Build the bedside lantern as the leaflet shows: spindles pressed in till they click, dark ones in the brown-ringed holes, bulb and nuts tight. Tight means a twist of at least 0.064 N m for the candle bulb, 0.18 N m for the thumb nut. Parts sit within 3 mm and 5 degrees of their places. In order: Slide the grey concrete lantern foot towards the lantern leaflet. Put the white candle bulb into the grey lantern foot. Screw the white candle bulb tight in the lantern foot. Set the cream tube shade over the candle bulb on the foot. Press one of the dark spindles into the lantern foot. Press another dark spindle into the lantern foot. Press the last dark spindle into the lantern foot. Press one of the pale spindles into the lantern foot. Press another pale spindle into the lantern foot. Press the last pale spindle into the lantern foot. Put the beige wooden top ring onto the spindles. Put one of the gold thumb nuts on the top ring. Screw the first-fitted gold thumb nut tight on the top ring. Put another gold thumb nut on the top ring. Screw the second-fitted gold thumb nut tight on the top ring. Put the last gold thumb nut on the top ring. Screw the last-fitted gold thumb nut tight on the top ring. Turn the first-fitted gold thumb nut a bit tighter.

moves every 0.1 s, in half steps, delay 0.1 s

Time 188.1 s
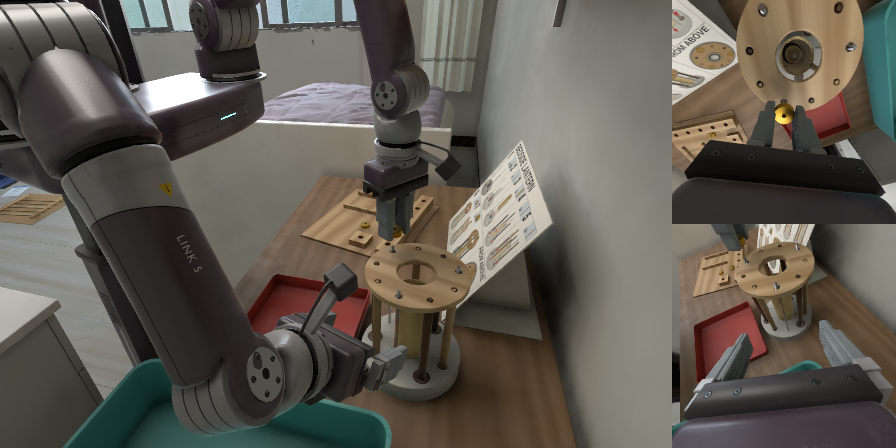C531 R505592335548557567581500442094e444508328 L521586386500600499417499444027e498466408

L497526504502500499500
L497526504
L498518501
L498514501
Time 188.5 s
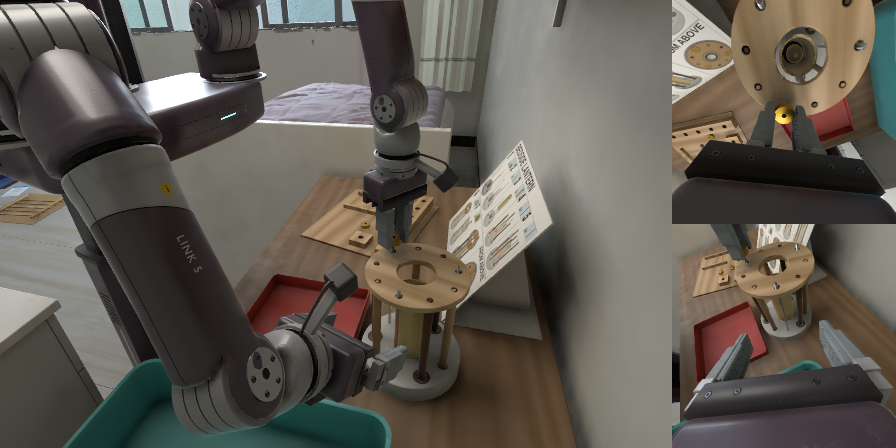C531 R505592335548557567581500442094e444508328 L520591386500600500417500444027e499469406

L499510503
L499508503
L499508503
hold
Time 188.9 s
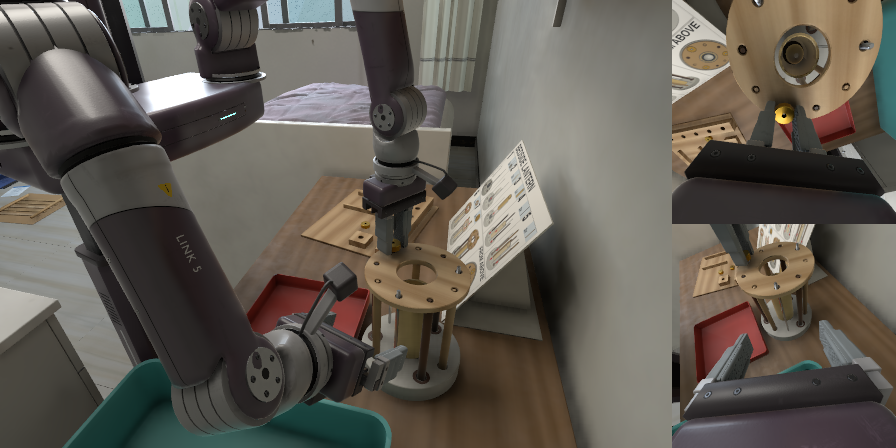C531 R505592335548557567581500442094e444508328 L520593386500600500417500444027e500472406

hold
hold
L499504503500546500500
L501504502500592500500
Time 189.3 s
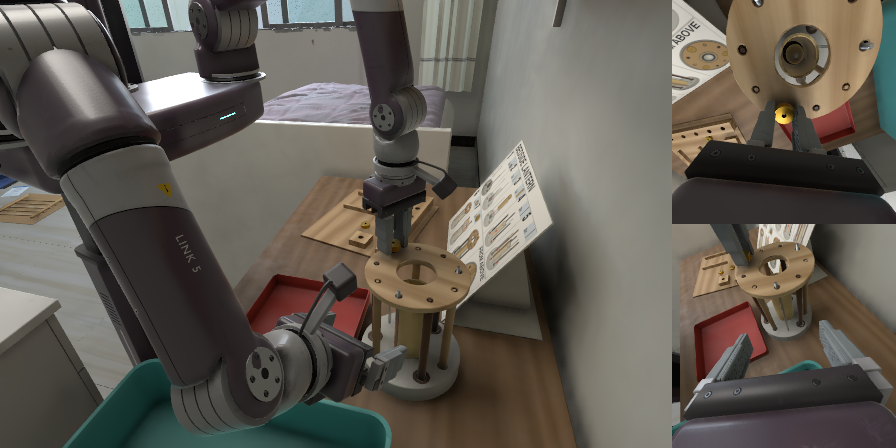C531 R505592335548557567581500442094e444508328 L520593386500600500415500447027e500472406

L501504502500610500500
L501504502500612500500
L501504502500612500500
L501504502500612500500
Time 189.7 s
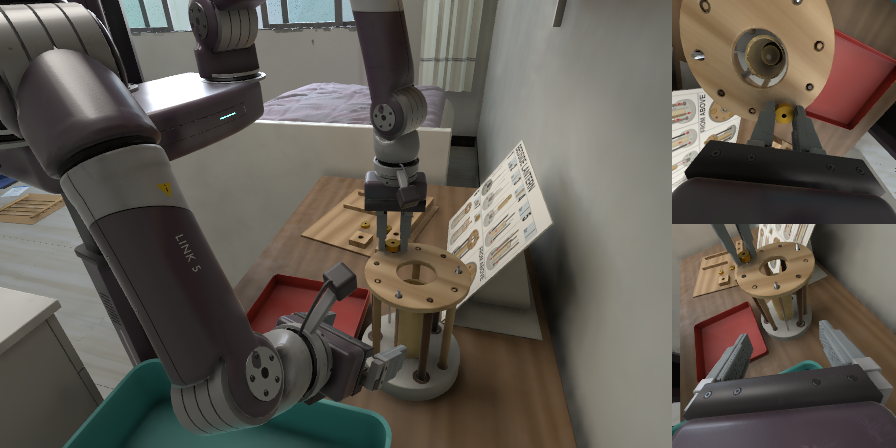C531 R505592335548557567581500442094e444508328 L520593386500600500403500524027e500472406

L501504502500612500500
L501504502500612500500
L500504500500612500500
L500504500500614500500
